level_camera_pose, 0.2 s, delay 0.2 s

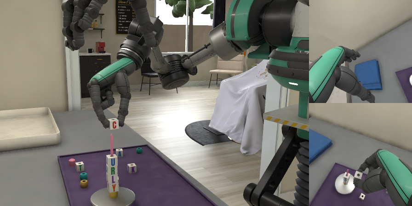R -84 162 607, 15 92 -36, -93 1 -35, 5, tips 15 32 125, 16 60 126, 7 45 62, -10 43 56, -22 42 50. L -55 2 438, 0 100 0, 84 0 54, 96, tips 15 12 123, 21 -106 124, 4 -106 125, -13 -107 122, -28 -104 102. Camera 337, 0 20 98, 100 0 0
R479541402515592464407501465005t500500500i500500500m500500500r500500500l500500500 L486500360500600500584500554096t500500500i500500500m500500500r500500500l500500500

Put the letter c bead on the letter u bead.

R479539393514592464407500463000t502512497i501489496
